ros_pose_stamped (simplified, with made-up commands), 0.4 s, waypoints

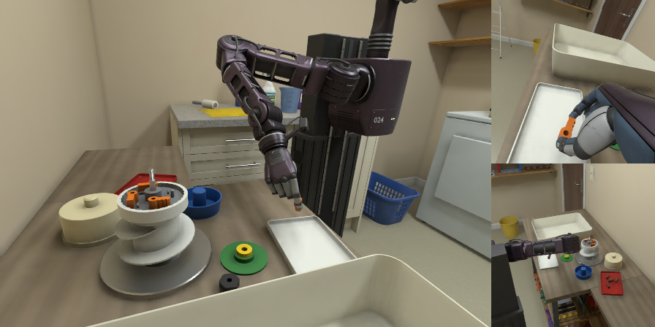R 256 -407 886, 21 35 -91, 85 -53 0, 17, tips 13 19 104, 13 60 105, 5 38 53, -8 34 48, -18 33 44. Base. Camera 645 -721 1139, -85 41 -34, 42 91 4
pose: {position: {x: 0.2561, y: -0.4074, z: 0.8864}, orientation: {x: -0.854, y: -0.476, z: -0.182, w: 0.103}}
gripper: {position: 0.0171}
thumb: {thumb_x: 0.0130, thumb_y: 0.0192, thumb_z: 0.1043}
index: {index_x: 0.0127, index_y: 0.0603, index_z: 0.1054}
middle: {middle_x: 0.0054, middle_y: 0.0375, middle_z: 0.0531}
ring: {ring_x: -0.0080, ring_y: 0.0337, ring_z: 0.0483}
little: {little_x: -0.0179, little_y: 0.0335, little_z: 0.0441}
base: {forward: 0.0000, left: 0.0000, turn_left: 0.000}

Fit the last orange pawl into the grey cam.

pose: {position: {x: 0.2514, y: -0.4358, z: 0.9010}, orientation: {x: -0.920, y: -0.335, z: -0.192, w: 0.071}}
gripper: {position: 0.0019}
thumb: {thumb_x: 0.0140, thumb_y: 0.0302, thumb_z: 0.1017}
index: {index_x: 0.0142, index_y: 0.0493, index_z: 0.1025}
middle: {middle_x: 0.0054, middle_y: 0.0380, middle_z: 0.0522}
ring: {ring_x: -0.0085, ring_y: 0.0347, ring_z: 0.0474}
little: {little_x: -0.0177, little_y: 0.0340, little_z: 0.0436}
base: {forward: 0.0003, left: 0.0000, turn_left: 0.000}
